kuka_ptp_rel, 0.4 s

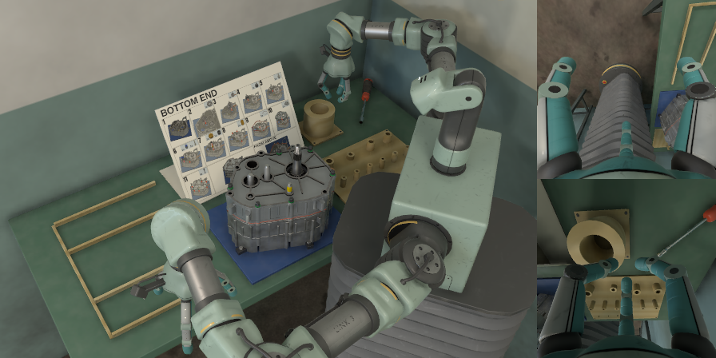R joints 97 83 -107 81 -117 96 -52, 391 -616 126, 0 0 -100, -93 -36 0, 29, tips 0 -22 146, 20 12 146, -19 11 147. L joints 117 67 -97 111 -120 128 -11, 409 367 313, 0 0 -100, 98 -19 0, 142, tips 0 82 146, 71 -41 147, -71 -41 147. Torso joints 352. Base. Camera 53 927 1295, 24 -67 -70, -94 -35 0

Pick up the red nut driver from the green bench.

R: PTP_REL {A1 -7.43, A2 1.88, A3 -1.10, A4 -12.16, A5 8.59, A6 -8.89, A7 -3.86}
